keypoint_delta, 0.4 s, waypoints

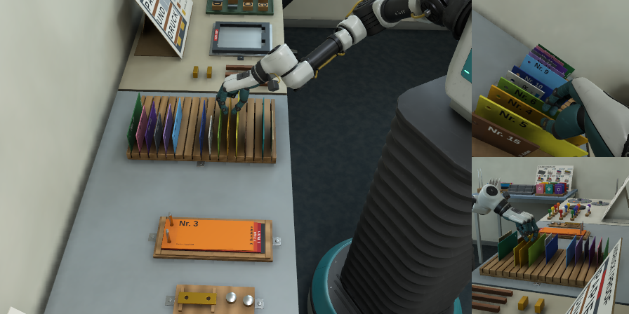R -19 945 1062, -23 97 -8, -97 -22 4, 10, tips 15 34 125, 24 58 125, 7 59 125, -10 40 66, -22 39 59. Base. Camera 1853, 0 74 68, 100 0 0

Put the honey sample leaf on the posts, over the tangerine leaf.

R500511500496500500505502500t499500500i500499500m500501500r500500500l500500500 B500500500
